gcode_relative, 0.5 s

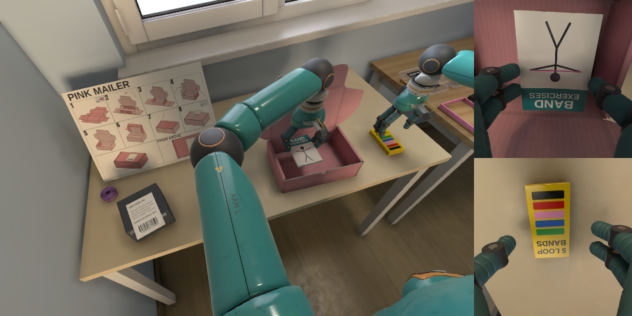R 611 -289 74, 1 1 -100, -7 100 1, 77, tips 0 -48 145, 12 47 146, -12 47 146. L 584 28 107, 1 -1 -100, -7 100 -1, 69, tips 0 45 146, 12 -41 147, -12 -41 147. Base. Camera 140 255 657, 62 -4 -78, -16 -98 -8

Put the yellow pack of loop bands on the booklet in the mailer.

T1 G91 G1 X-1.4 Y-3.4 Z-47.2 A0.0 B-0.4 C0.0 S52.1
T1 M100 (thumb) 0.0 13.3 0.0
T1 M100 (index) 0.0 -12.7 0.1
T1 M100 (middle) 0.0 -13.4 0.0
T2 G91 G1 X0.6 Y0.9 Z-67.0 A0.0 B-0.1 C-0.5 S53.6
T2 M100 (thumb) 0.0 -4.0 -0.9
T2 M100 (index) 0.0 2.9 -0.6
T2 M100 (middle) 0.0 3.2 -0.8
